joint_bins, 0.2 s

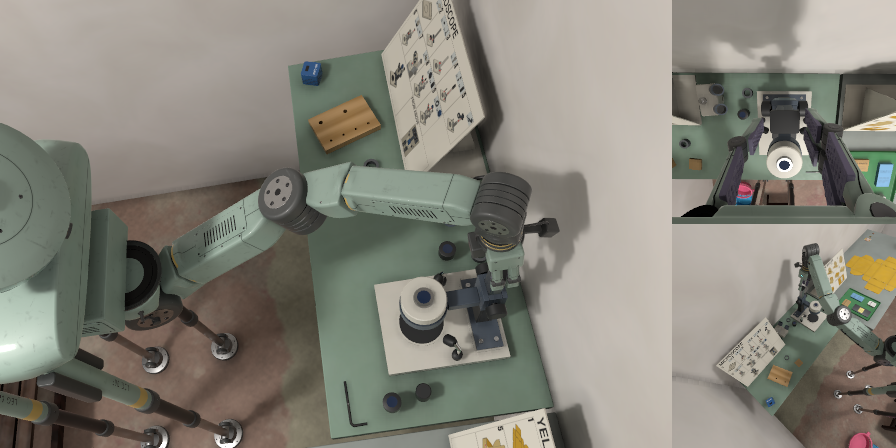R joints -17 116 80 43 83 108 -30, 874 -73 314, 14 0 -99, 1 -100 0, 52. Torso joints 599. Base. Camera 647 -413 1295, -4 43 -90, 99 -12 -10

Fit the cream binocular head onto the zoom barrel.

126 132 129 123 129 131 122 195 128 128 128 128
